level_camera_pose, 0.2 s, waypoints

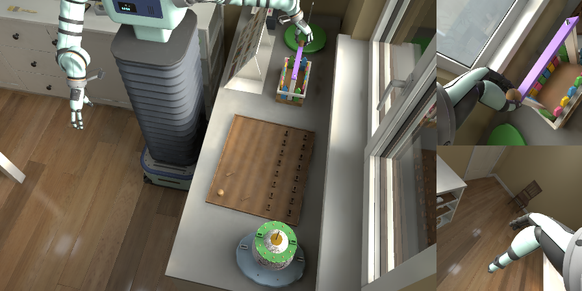R -503 1039 766, 0 100 0, -22 0 -98, 81, tips 13 -10 103, 18 89 104, 3 90 105. L 351 1198 1281, -1 100 0, -87 0 49, 25, tips 13 -21 105, 18 -59 106, 3 -57 106. Base. Camera 1405, -2 85 52, 100 3 0
R374760441500600500478500402081t500500500i500500500m500500500 L588800570499600500413500549025t500500500i500500500m500500500 B500500500

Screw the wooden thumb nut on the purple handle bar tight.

L588800570500600500414500552008t501485496i499513496m500504498
